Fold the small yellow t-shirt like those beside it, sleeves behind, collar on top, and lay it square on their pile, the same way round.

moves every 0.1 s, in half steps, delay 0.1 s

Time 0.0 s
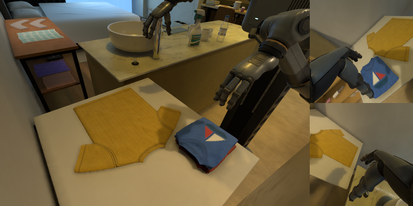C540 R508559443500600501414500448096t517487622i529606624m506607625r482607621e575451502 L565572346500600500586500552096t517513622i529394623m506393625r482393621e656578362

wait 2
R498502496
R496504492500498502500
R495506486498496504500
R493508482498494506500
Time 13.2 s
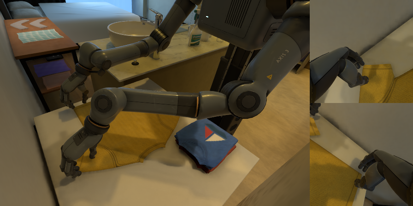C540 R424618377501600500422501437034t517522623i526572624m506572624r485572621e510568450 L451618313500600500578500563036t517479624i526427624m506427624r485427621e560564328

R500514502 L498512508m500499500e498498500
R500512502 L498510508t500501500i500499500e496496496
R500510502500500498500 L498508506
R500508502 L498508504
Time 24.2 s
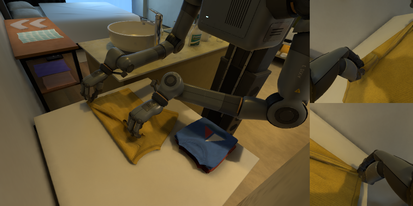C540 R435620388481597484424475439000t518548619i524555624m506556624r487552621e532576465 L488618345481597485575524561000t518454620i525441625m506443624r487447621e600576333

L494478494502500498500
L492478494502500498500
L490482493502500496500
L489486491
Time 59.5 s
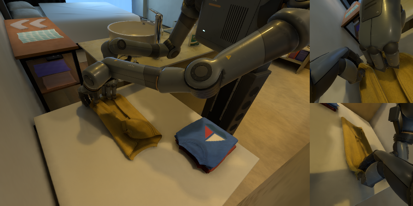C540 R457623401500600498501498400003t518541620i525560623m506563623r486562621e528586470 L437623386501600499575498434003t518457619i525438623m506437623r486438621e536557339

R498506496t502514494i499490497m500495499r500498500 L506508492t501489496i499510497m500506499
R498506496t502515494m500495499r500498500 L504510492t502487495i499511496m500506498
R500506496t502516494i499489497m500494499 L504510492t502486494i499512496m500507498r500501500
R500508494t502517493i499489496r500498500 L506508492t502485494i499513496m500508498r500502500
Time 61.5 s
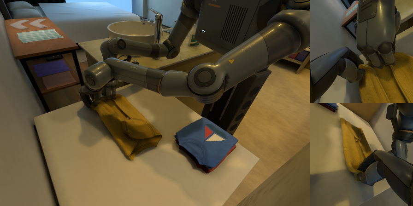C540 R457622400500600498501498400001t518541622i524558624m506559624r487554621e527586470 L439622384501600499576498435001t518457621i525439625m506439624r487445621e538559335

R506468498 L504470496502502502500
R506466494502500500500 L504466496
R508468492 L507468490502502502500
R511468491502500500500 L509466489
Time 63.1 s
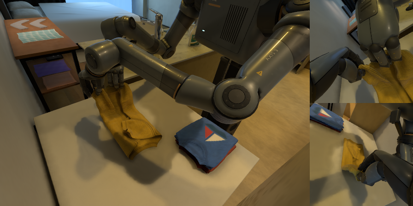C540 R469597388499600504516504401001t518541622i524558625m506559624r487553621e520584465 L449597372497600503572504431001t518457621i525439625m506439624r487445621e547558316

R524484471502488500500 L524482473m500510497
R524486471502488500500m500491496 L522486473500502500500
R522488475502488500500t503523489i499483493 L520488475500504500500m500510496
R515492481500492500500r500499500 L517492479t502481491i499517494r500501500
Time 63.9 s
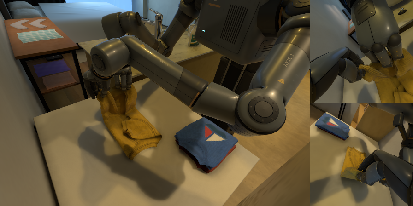C540 R476592379498600506529506405000t518541622i524558625m506559624r487552621e515583459 L457592363496600504570506429001t518458621i525440625m506440625r487446621e555558307

Lr500501500
hold
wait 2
R504498498502498500500 L502496496i499517493
R506496492 L504494492
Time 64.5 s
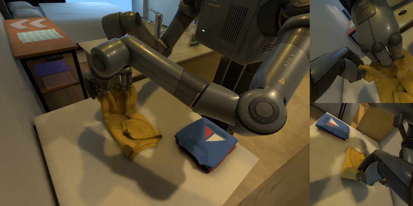C540 R476592379498600506530506405000t518541622i524558625m506559624r487552621e515583459 L457592363496600505570506429001t518458621i525440625m506440625r487447621e556558307

R511494487500496500500 L509494487
R517494481500494500500 L515494481500502500500
R521496477500492500500 L520496475
R526496472502492500500e489494491 L524498471
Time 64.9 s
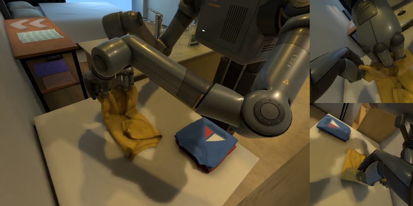C540 R479591376498600507533507406000t518541622i524558625m506559624r487551621e514583457 L459591360496600505570506429001t518458621i525440625m506440625r487447621e558558305

R528498468502490500500e478488497 L524498469500502502500
R528500468502490500500e482490495 L524498465
R528504470500490500500e491496485 L526502466
R530504468500490500500 L526504466500502500500
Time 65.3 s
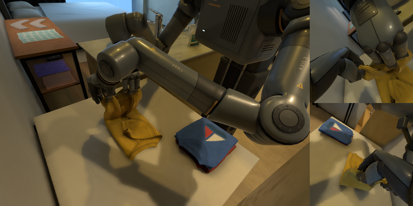C540 R484591370497600508539509408000t518541622i524558625m506559624r487551621e511581456 L464590354495600505569507428001t518458621i525440625m506440625r487447621e564558301

R528506468502490502500 L526508468e529494480
R528510470502490502500 L524510469502502500500
R528514472500490500500 L522514469
R526514472500490500500 L522514469
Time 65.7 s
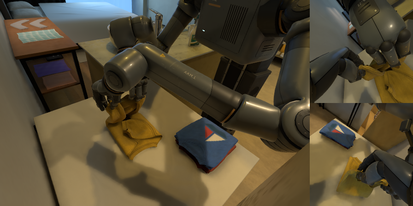C540 R490592363495600509546510412000t518541622i524558625m506558624r487551621e510581451 L469592347495600505568508427001t518458621i525440625m506440625r487447621e571557297

R524516473502490500500 L522516471500502500500
R524520473502490500500 L520518473
R522522475500490500500 L520522475500502500500
R519524477500490502500 L518524475
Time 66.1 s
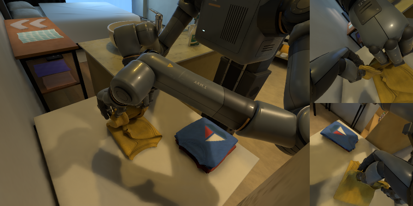C540 R495596357495599509552511415000t518541622i524558625m506558624r487551621e510580447 L474595340494600506568508427001t518458621i525440625m506440625r487447621e577558295

R517526479502488502500 L515526479500502502500
R517526481502488500500 L515526481
R515528485500490500500 L515530483
R513530487500490500500 L513530485502502500500
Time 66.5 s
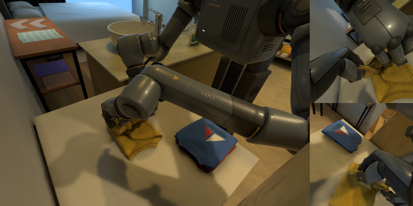C540 R499602353493599510559512420000t518541622i524558625m506558624r487551621e510580444 L477601336494600506567509426001t518458621i525440625m506440625r487447621e582559294

R511532489502490500500 L511532487
R511534489502490500500 L507532488
R509532491500490502500 L507532490500502500500
R506530494500492502500 L504530494
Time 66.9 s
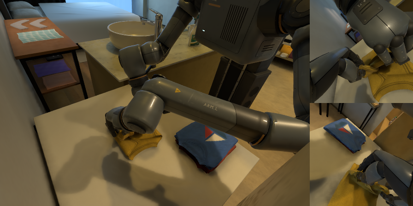C540 R501609350492599510565513425000t518541622i524558625m506558624r487551621e510580443 L480608333494600507566510425001t518458621i525440625m506440625r487447621e585560295

R504526498502492500500 L502526496
R502522498502494500500 L502522498
R500516498500496500500 L500516498
R500510500500496500500 L500510500
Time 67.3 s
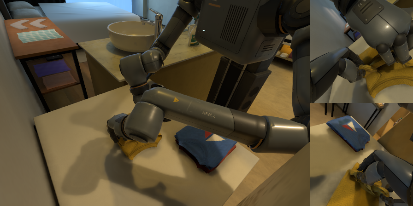C540 R502614349491599511569514429000t518541622i524558625m506558624r487551621e510580442 L480614332494600507565510425001t518458621i525440625m506440625r487447621e585562296

R502506502 L500506500
hold
hold
hold
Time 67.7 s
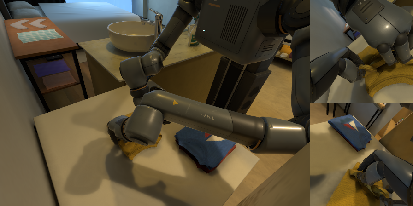C540 R502616349490599510570514430000t518541622i524558625m506558624r487551621e510580442 L480615332493600507565510425001t518458621i525440625m506440625r487447621e585562296

hold
hold
R500500500
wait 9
R500496502 L500496500
R498494502 L498492502
R498490504 L496488504
R498486504e504502500 L496486504
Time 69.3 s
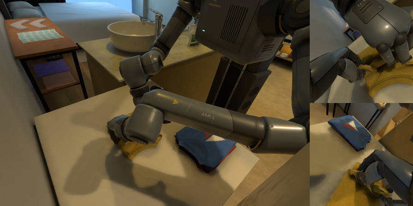C540 R502615349490599510570514430000t518541622i524558625m506558624r487551621e510580442 L480615332493600507565510425001t518458621i525440625m506440625r487447621e585562296

R496482506 L496482506
R496480506 L494480506
R492478508 L492478508
R491476509 L489476511
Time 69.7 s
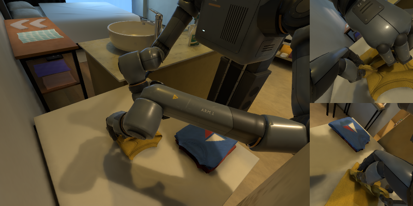C540 R501612350490599510570514430000t518541622i524557625m506558624r487551621e510580442 L479611333493600507565510425001t518458621i525440625m506440625r487447621e584561295

R489474511 L489474513
R487476513500502500500 L489476513
R487478515 L487478513
R487480515500500500500 L485480517
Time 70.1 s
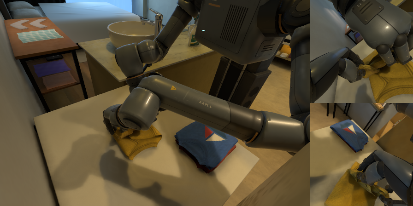C540 R498606352490599510569514429000t518541622i524557625m506558624r487551621e508579443 L477605336493600507565510425001t518458621i525440625m506440625r487447621e581560295

R483480517 L483480519
R483480519 L481480521
R481482523 L481480523
R478484525 L481482523
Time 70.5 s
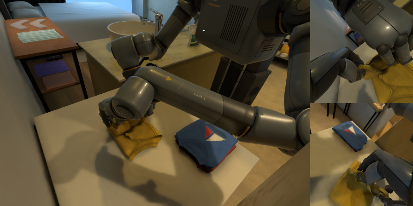C540 R495602356490599510570514430000t518541622i524557625m506558624r487551621e506578445 L473602339494600507565510425001t518458621i525440625m506440625r487447621e577560296

R481486523 L481486523
R481488521 L481490521
R481496519 L481496519
R481504517 L483506517
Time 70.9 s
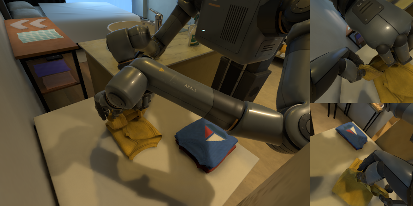C540 R491599361490599510570514430000t518541622i524557625m506558624r487551621e505577448 L469598344494600507565509425001t518458621i525440625m506440625r487447621e572559298

R483518515 L485516513
R487526509 L489524509
R498526500 L500526500
R509522491 L509522491
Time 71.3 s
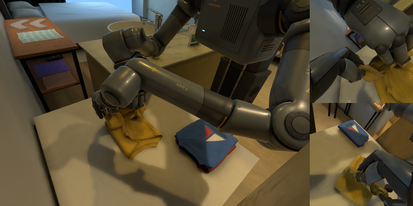C540 R487602364490599510570514430000t518541622i524557625m506558624r487551621e505577451 L466601347494600507565509425001t518458621i525440625m506440625r487447621e569560300

R517518481 L515518481
R519518477 L517518477
R517520477 L519520477
R515520479 L515520481
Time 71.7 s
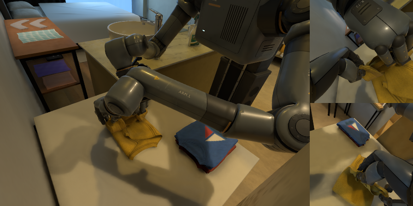C540 R490606360490599510570514430000t518541622i524557625m506558624r487551621e506578449 L469606344493600507565510425001t518458621i525440625m506440625r487447621e572562299

R513522485 L513522485
R511522489 L511522487
R509522491 L509520491
R508520492 L506520492
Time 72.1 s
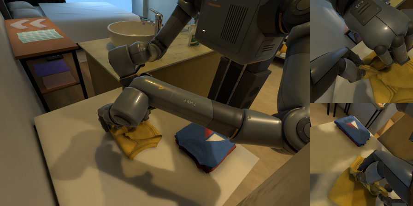C540 R493611357490599510570514430000t518541622i524557625m506558624r487551621e507579447 L472611340493600507565510425001t518458621i525440625m506440625r487447621e576562299

R506516494e510508495 L504518494
R504514496 L504514494
R502510496 L502510496
R500508498 L500508498
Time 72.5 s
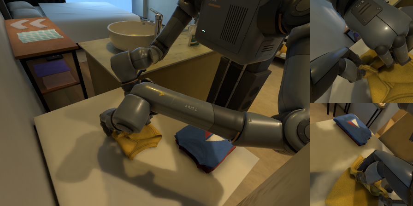C540 R494615355490599510570514430000t518541622i524557625m506558624r487551621e509580446 L473615339494600507565510425001t518458621i525440625m506440625r487447621e577563299

L500504500
R500502500
hold
L500500500
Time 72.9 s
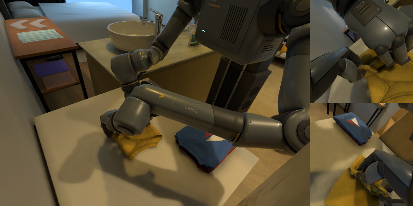C540 R494616355490599510570514430000t518541622i524557625m506558624r487551621e509580446 L473615339493600507565510425001t518458621i525440625m506440625r487447621e577564299

hold
R502500498498500500500 L502500498
R504500496 L504500496500500498500
R506500494498500498500t502516493i499488495m500493498r500502500 L504502494498500498500t501486494i499513495m500508496r500499500
R506500494496498498500t500503498i500496498m500498499r499506500 L504502494t500499500i500505498m500502498r499494500
R506500492496498496500t499492501i500503500m500503500r499508500 L506502492498498498500t499509502i500499500m500498499r499493499
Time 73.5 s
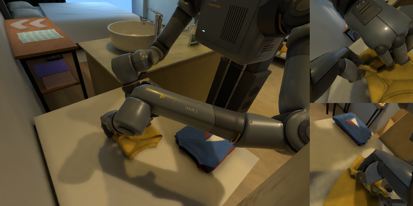C540 R495616354491599509570513429000t518541622i524558625m506558624r487552621e509580446 L474616338494600507565509425001t518458621i525440625m506440625r487447621e578563299

R506502492496500496500i500502500m500502500 L509500491496498498500t499510502r499493500
R509502491496500496500t499488501i501507500m500507500r499508500 L511502491496498496500t499513501i501494500m500495500r499493500
R511500489496500496500t500494501i500504500m500503500r500504500 L511502491496498496500t500507501i500497500m500498500r500497500
R511500487494500496500t500493500i501506500m500506500r499507500 L511502489496498496500t500506500i500495500m500495500r500495500
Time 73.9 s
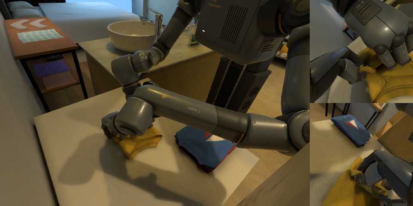C540 R497616352494600506570509430011t517533623i525561624m506561624r486560621e510581445 L475616336496600504566506425013t517468623i525438625m506438624r486438621e579563298

R511502487494500496500t500498500i500503500m500503500r500503500 L513502487496498496500t500502500m500497500
R511502489494500494500t500495500i501505500m500506500r499506500 L513502487496498496500t500504500i500495500m500495500r499494500
R513500487494500494500t500498500i500503500m500503500r500503500 L513502487496498496500t500502500i500497500m500498500r500497500
R513500485494500494500t500495500i501506500m500505500r500506500 L513502485496498496500t500505500i500495500m500495500r500495500
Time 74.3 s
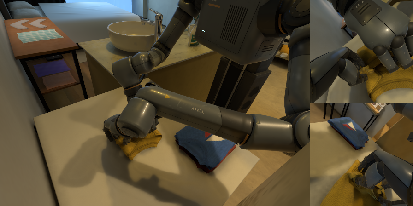C540 R499617349497600502571503429023t516527623i525566624m506567624r486567621e511581444 L478616333499600502568502426024t517473623i525433625m506433624r486433621e580562297

R513502485494500496500e496496500 L513502485494496496500
R511502487494500496500i500503500e490494505 L513502487
R511502487494500494500e492496504 L513502487496498496500
R513500487494500494500e498500498 L511502485496498496500
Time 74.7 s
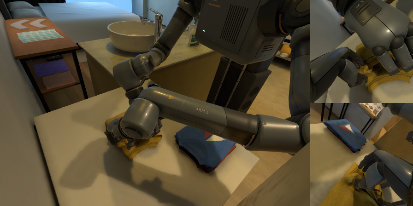C540 R502617346501600498571498429033t516522623i526572624m506572624r485572621e511581444 L481617330502600498569498428033t517478623i526429625m506428624r485428621e582561296

R513500485494500496500e502500496 L511500485496498498500
R515500485e498498494 L515500485498496498500
R515500485e492494494 L515500485
R513498485e488492493 L515502485500498500500
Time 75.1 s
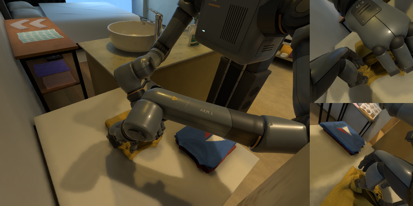C540 R505617342505600495571493429033t516522623i526572624m506572624r485573621e510580442 L484617326504600496571494430033t517478623i526428625m506428624r485428621e585560294

R513500485e488492493 L513500487500498500500
R513500487 L511500487
R511498489 L511500489500498500500
R509498491 L509500491
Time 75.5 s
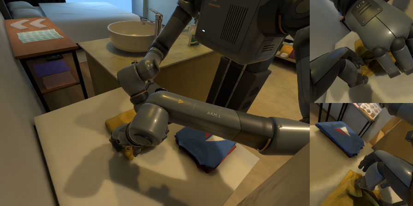C540 R508617339505600495570493429033t516522623i526572624m506572624r485573621e509579441 L487617323504600496572494430033t517478623i526428625m506428624r485428621e588559293

R506500494 L506500494500498500500
hold
L500500500
hold
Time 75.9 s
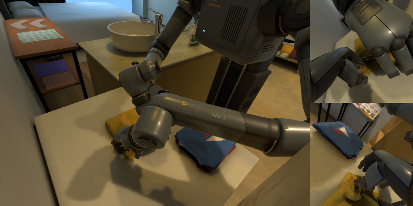C540 R509617338505600495570493429033t516522623i526572624m506572624r485573621e509579440 L488618322504600496573494431033t517478623i526428625m506428624r485428621e589559293

R500500500
hold
Rt500499500i500501500m500501500 L500498500t500501500i500499500m500499500r500499500
R500496500 L500494500
R500490500502500502500t500497500i500502500m500503500r500502500 L500490500500502502500t500503500i500497500m500498500r500497500
R500484500504500502500m500502500 L500484502502502502500i500498500m500498500r500498500
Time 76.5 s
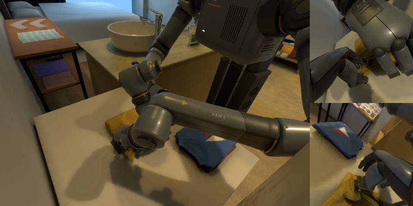C540 R509616338504600495570494429036t516521623i526573624m506573624r485573621e509579440 L488616322504600496572495431036t517479623i526427625m506427624r485427621e590558293

R500480502504500504500t501497500i500503500m500503500r500503500 L500480502504502504500t500503500i500497500m500497500r500497500
R500480502506500504500t501497500r500503500 L498480502504504504500t500503500m500497500
R498484504506500504500t500497500i500503500m500503500r500503500 L498482502504504504500i500498500r500498500
R498486506506500504500t500496500i500503500m500503500r500503500 L496486506504504504500t500504500i500497500m500497500r500497500
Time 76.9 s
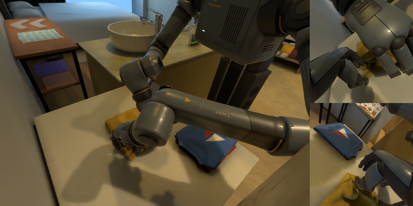C540 R509612338501600499571498429041t517518623i526576624m506576624r485576621e507578439 L488613322501600499571498429042t516482623i526424625m506424624r485424621e590558292

R495490510506500504500 L494490508504504504500t500503500
R493492512506498504500t500495500i500504500m500504500r500504500 L489492511504506504500t500505500i500495500m500495500r500495500
R491494515506498506500t500498500i500502500m500502500r500502500 L485494513504506504500t500502500i500498500m500498500r500498500
R491496517506498506500t500496500i500504500m500504500r500505500 L485496515504506504500t500504500i500496500m500496500r500495500
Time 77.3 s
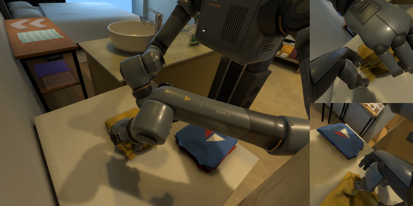C540 R507610341497600503571504430051t517513623i527580624m506580624r484580621e505576439 L485611325498600502568503426051t516487623i527420625m506419624r484420621e589558292

R491500517506498504500i500503500m500503500 L487500515504504502500r500497500
R491506515504498504500 L487504513504504502500
R491508513502496502500 L489508511504502502500
R493508510502498502500 L492510508502502502500i500499500
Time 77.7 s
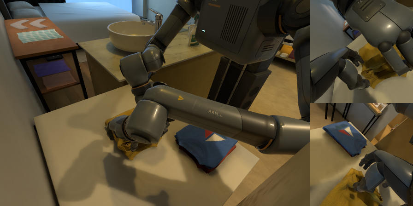C540 R505611344494600506572508431056t517511623i527583624m506583624r484584621e504576441 L483611327496600504566506425056t516489623i527417625m506417624r484417621e587559293

R496506506 L496508506502502502500
R498504504
R500502502500498500500 L500500502
R500500500
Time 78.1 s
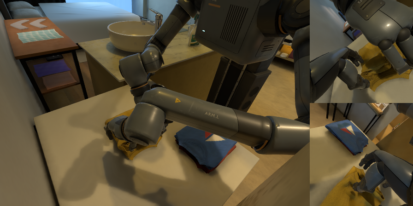C540 R504612345493600506572509432056t517511623i527583624m506583624r484584621e504576442 L482612328495600506565508424056t516490623i527417625m506417624r484417621e586560294

hold
hold
R500504500 L500504500
R500508500 L500508500
R500512500 L500512498
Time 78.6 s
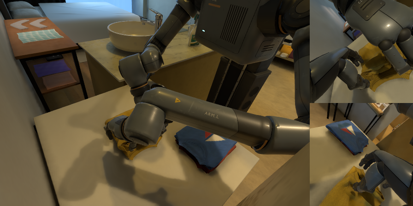C540 R504612345493600506573509432056t517511623i527583624m506583624r484584621e504576442 L481612328495600506565508424056t516490623i527417625m506417624r484417621e586560294

R500514500 L500514498
R500514502 L500516500
R502514502 L500516500
R502516500 L498514498
